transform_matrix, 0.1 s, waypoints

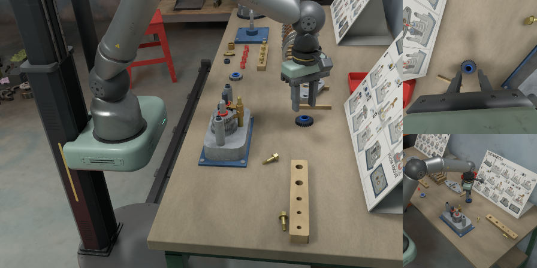R 579 -54 58, -1 0 -100, -84 -55 0, 38. Camera 550 -1071 638, -20 81 -55, 98 18 -9
matrix: 0.549 -0.836 -0.005 0.579 -0.836 -0.549 0.000 -0.054 -0.003 0.004 -1.000 0.058; gripper: 0.038

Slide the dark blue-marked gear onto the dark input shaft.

matrix: 0.546 -0.838 -0.006 0.581 -0.838 -0.546 0.002 -0.053 -0.005 0.004 -1.000 0.057
